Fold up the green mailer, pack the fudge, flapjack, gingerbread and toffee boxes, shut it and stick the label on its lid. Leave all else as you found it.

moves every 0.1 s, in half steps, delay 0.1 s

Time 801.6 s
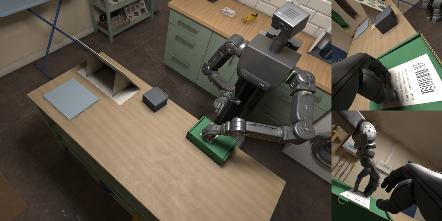C554 R607739424460553425456417465021t513522604i520556605m506556605r492534556l482533549e615755537 L595748396499600499592501460027t512479605i517440605m502440605r490441602l477439592e689697374

L542508548i501500500m501499501
L540506545i501501500
L533496537t502501499m501500501
L524484526i500502500
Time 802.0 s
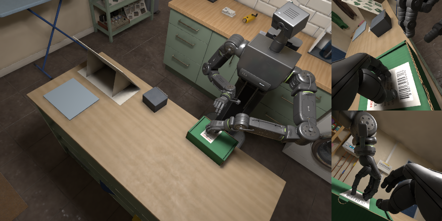C554 R607739425460553425456417465021t513522604i520556605m506556605r492534556l482533549e615755537 L601748402499600499592500460027t512479605i518440605m503440605r490441602l477439592e693697373

L532468505502496500500t501501500m501501501
L552452480502484504500m500502500
L578444458503474506500t499500501m500502499
L595440448503468508500t499500500
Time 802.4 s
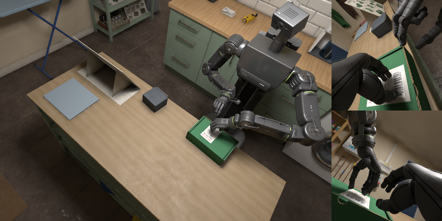C554 R607739425460553425456417465021t513522604i520556605m506556605r492534556l482533549e615755537 L608742401498600500594502466027t513480605i518441605m504441606r490441602l477439592e701694371

L601438442503466510500e629468498
L601438442503464510500e632464507
L584448453501470508500e605472513
L555468470
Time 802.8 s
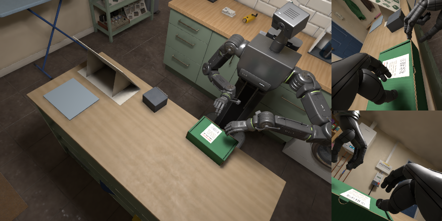C554 R607739424460553425456417465021t513522604i520556605m506556605r492534556l482533549e615755537 L623733391492600501598508485026t513480604i518442605m504442605r490441602l477439592e722689371

L525484486
hold
hold
hold
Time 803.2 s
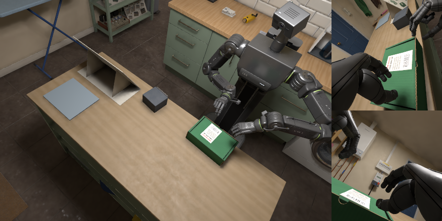C554 R607739424460553425456417465021t513522604i520556605m506556605r492534556l482533549e615754537 L626731389491600500599509488026t513480604i518442605m504442605r490441602l477439592e726688372

hold
R502490504e500494498 L502488502e500490500
R500474502e500478498 L502472502e500474500
R500454502e500462498 L500454502e500456500
R500438502e500450496 L500438504e498444500
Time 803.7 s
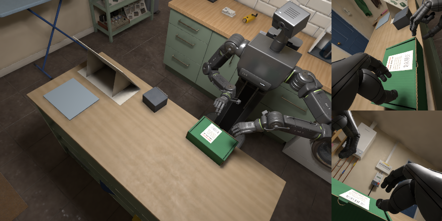C554 R607737424460553425456417465021t513522604i520556605m506556605r492534556l482533549e615752536 L626729389491600500599509488026t513480604i518442605m504442605r490441602l477439592e726685372

R502434504e498446496 L500434504e498442500
R502436502e498446496 L500436504e498444500
R500442502e500446498 L500444502e500446500
R500452502e500444500 L500452502e500448500
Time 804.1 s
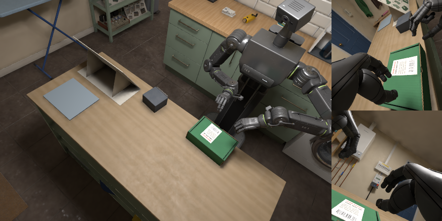C554 R607727425460553425456417465021t513522604i520556605m506556605r492534556l482533549e615743536 L626719389491600500599509488026t513480604i518442605m504442605r490441602l477439592e726676372

R500468502e500452504 L502468502e500460500
hold
hold
hold
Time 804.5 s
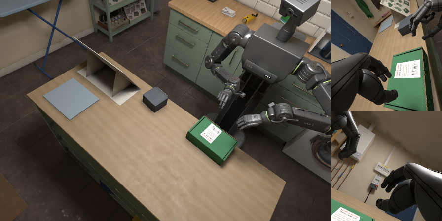C554 R607722424460553425456417465021t513522604i520556605m506556605r492534556l482533549e615737537 L626714389491600500599509488026t513480604i518442605m504442605r490441602l477439592e726671372

hold
L474526520500510496500
L451556538500522494500
L431582555499530492500
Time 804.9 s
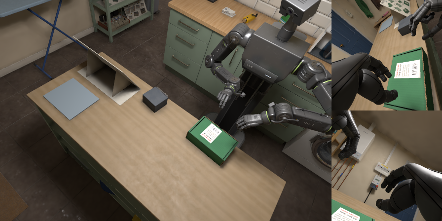C554 R608722424460553425456417465021t513522604i520556605m506556605r492534556l482533549e615737537 L625716390492600501599508486026t513480604i518442605m504442605r490441602l477439592e722672371

L423590560497534492500
L421592562497536492500
L425592562497534492500e387542511
L437590553498526494500e409540515
